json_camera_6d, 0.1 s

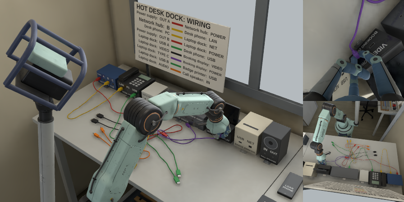R 302 154 1709, 26 58 77, 48 -77 42, 23, tips 0 28 102, 14 16 151, -7 7 148. Base. Camera 1179, -7 -81 -58
{"arm": {"position": [0.302, 0.154, 1.709], "rotation": [-0.840, -0.258, 0.477, 0.476, -0.771, 0.422], "gripper": 0.023, "thumb": [0.000, 0.028, 0.102], "index": [0.014, 0.016, 0.151], "middle": [-0.007, 0.007, 0.148]}, "base": [0.000, 0.000, 0.000]}

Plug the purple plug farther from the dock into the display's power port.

{"arm": {"position": [0.303, 0.154, 1.708], "rotation": [-0.838, -0.260, 0.479, 0.478, -0.772, 0.419], "gripper": 0.017, "thumb": [0.000, 0.028, 0.102], "index": [0.009, 0.011, 0.147], "middle": [-0.006, 0.011, 0.147]}, "base": [0.000, 0.000, 0.000]}
